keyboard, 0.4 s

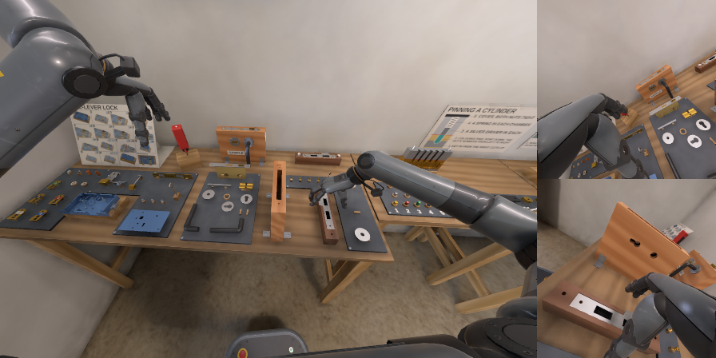R 226 548 413, 0 100 -5, -98 2 20, 96, tips 17 -13 122, 29 106 124, 6 107 124, -13 40 66. L -284 224 402, 0 100 0, 7 0 -100, 96, tips 17 13 122, 29 -106 123, 6 -107 125, -18 -107 121. Base. Camera 613, 0 71 70, 100 0 0

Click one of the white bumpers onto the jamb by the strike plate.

R> d19 r6 w16 i1 e6 x23 thumb 0 18 1 index -1 -15 0 middle 0 -17 0
